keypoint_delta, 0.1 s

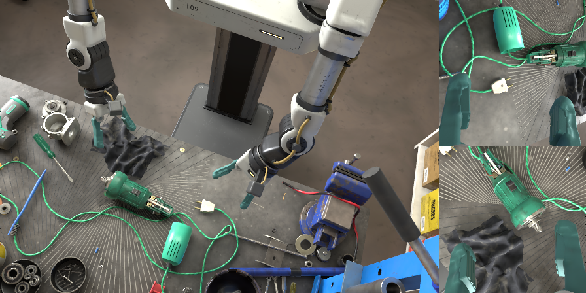R -155 787 393, 22 82 -52, -70 -24 -67, 72. L 106 770 268, -52 80 -29, -70 -21 68, 72. Camera 972, 9 90 43, 99 -10 0

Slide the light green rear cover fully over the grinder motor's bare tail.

R509520467499506525516508509 L460528476510507476530507501
